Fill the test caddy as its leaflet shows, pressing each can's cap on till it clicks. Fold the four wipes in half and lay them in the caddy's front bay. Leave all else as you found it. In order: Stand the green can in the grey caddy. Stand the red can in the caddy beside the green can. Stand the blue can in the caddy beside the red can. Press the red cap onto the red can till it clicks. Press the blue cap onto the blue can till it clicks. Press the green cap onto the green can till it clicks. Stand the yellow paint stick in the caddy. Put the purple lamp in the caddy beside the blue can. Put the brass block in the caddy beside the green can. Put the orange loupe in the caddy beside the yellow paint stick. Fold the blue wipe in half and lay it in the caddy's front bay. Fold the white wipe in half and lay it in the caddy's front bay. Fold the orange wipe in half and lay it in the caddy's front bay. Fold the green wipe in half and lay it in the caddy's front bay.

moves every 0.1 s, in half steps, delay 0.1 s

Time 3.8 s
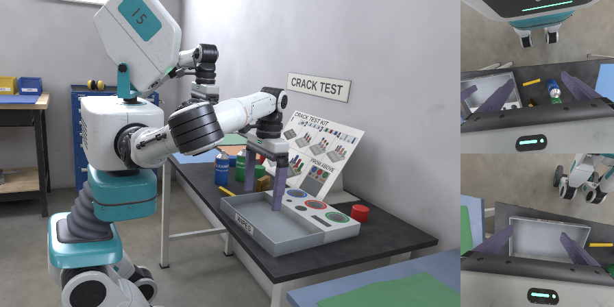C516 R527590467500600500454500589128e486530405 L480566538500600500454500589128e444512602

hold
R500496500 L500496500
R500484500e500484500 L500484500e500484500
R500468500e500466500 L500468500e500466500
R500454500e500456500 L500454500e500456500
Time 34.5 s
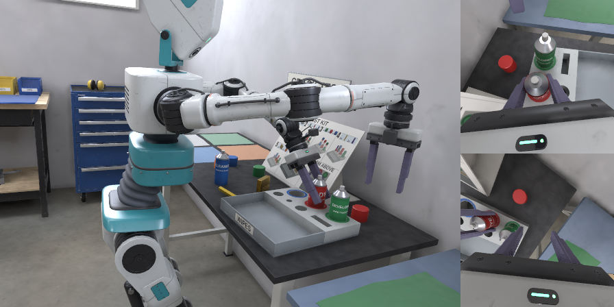C516 R614579479500600500574500432075e544521454 L582603504545579458432500426051e506531589

hold
hold
hold
hold
L500500500500500500523
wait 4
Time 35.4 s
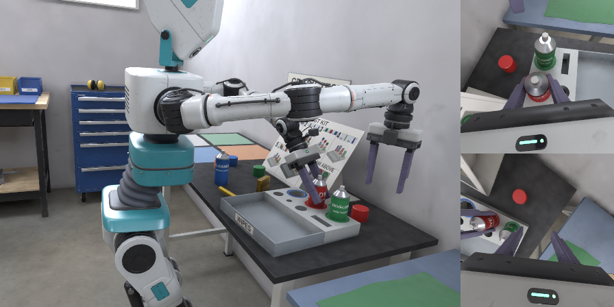C516 R614579479500600500574500432075e544521454 L582603504545579458432500426071e506531589

hold
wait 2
L497496502
L492482506
L489464511
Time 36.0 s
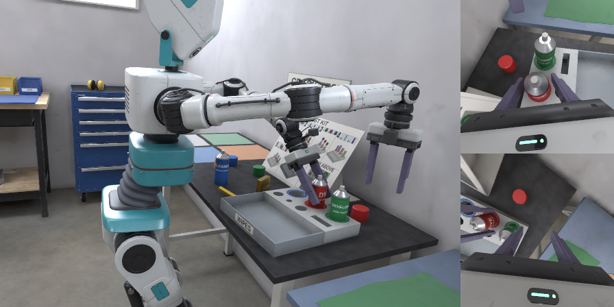C516 R614580479500600500574500432075e544521454 L581602505545579458432500426074e506529590

L481446518
L473436524500502500500
L465438530501504502500
L457446536504506505500
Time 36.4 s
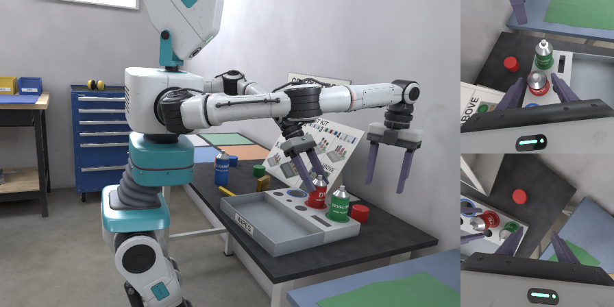C516 R614580479500600500574500432075e544521454 L576590509546579458432501427074e503520599

L447460542507510505500
L437474549507516505500
L431482554508518507500
R500500503 L428488557509518508500
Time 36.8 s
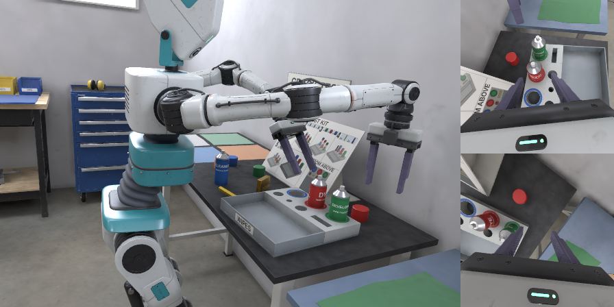C516 R614580479500600500574500432075e544521454 L564582519540582458426502433074e498514613

R501504512500502500500 L426490558511518507500
R500508523500504500500 L426490558511518507500
R499510534500506500500 L426490558509520508500e464484554
R499512541500508500500 L426490558510520510500e461486551
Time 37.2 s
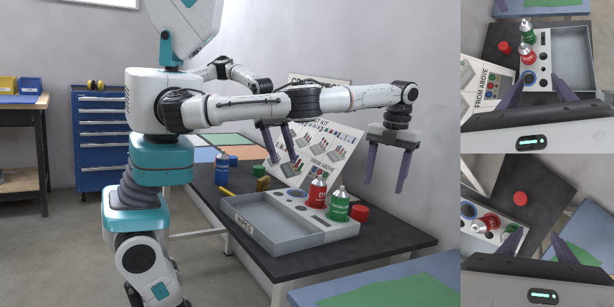C516 R614581483500600500572500431075e545521457 L548579532530586459417503444074e490510626

R501516547500508500500 L426490558512518509500
R500518548500508500503 L426490558511518507500
R500518551500508500500 L426488558509520508500
R500516551502508499500 L426490558509520508500
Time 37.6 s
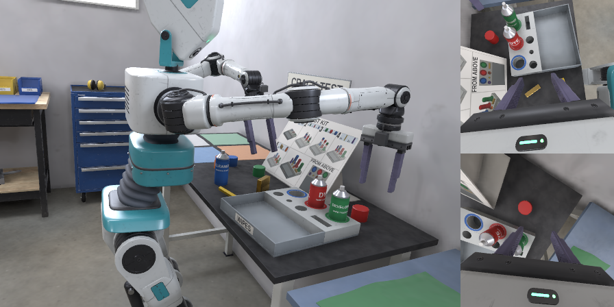C516 R614584493500600500568500426076e546523464 L531577544521590462410502456074e480509637

R501516550502508499500 L428492557511520507500
R501518547500508500500 L426498555511520507500
R501522543500508500500 L427512550511520507500
R500528536500506500500 L428524541508522507500e464510531
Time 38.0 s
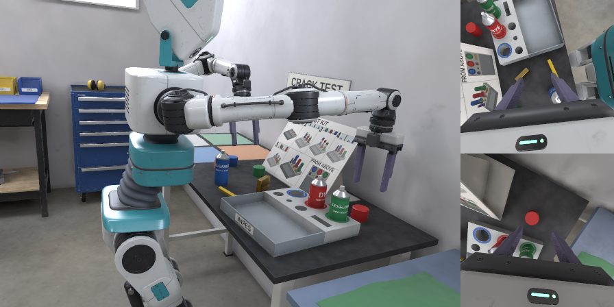C516 R614588504500600500563500422078e547525472 L515575556512593466405501470074e470510646

R500536523500504500500 L437534529505522503500e470514526
R501542514 L447534524504518502500e476516519
R501542504 L461528518504514502500
R501538502 L475520510502510503500
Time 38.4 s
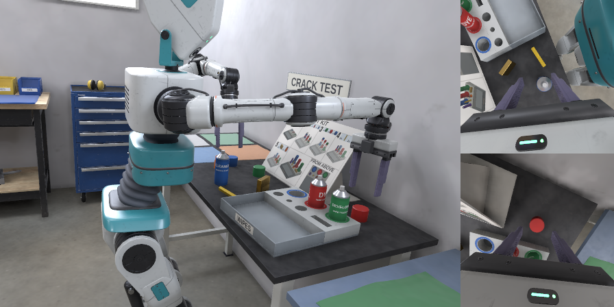C516 R614596509500600500561500421078e547529475 L502582563506595469401501484074e464513651

R500528500 L488510504
R500518500
R500508497
hold
